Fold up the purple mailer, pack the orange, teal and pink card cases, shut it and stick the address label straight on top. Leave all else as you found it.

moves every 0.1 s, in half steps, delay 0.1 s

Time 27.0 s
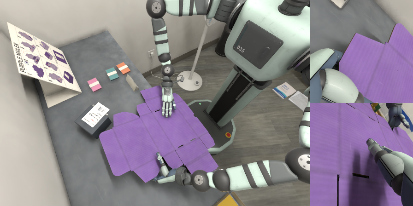C560 R519687354500598481494481402025t547587562i522620581m504630585r486622581e503586421 L498665273433514573553441560080t513511603i518412605m503410605r489409602e602605265

R496544500e503540488 L513474506496506502500i500498499
R498534503e503528488 L520456510497510505500
R500524504m498496505r498498503e501512487 L531442515496512507500
Rm498496505r498496506 L541436518493514507500i500497499
Rm498495506r498495507 L547440522492514509500
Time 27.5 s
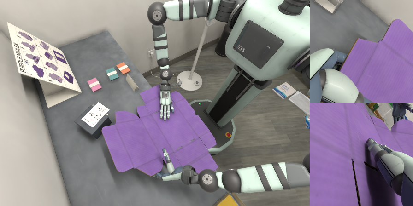C560 R518693352500597476494476403029t547587562i523624577m505634579r486626577e504593420 L504655276439514578560445558080t513511603i517412605m503410605r489409602e608599261

Ri500496505m497494508r498495506 L556452528493512512500i501497499
Rm497493509r498495506 L567462537490508515500
Ri500495506m497493509r498495506 L579470547488504516500
Ri500494507m497492510r498494507 L588476552487502518500i500502501
Rm497491510r498493507 L590484556487502520500
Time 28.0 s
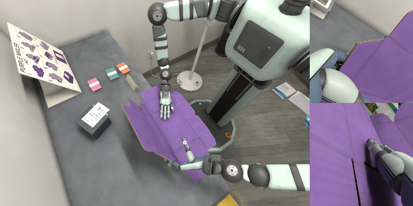C560 R518692352499597475494475403028t547587562i523623578m504632581r486624579e504594420 L524643287442514580571461558080t513511603i518409603m504409605r489409602e629591255

R502518508i500494507m497491511 L584494555487502520500i500502501
Ri500494507m497490511r498494506 L575504549488504519500i500502501m500502501r500503501
Ri500494507m497490511r498495505 L570516543489504517500
Rm497489511r498494506 L564528540490504515500m500501500r501505502
Ri500494506r498495504 L559536537489504514500r501506502
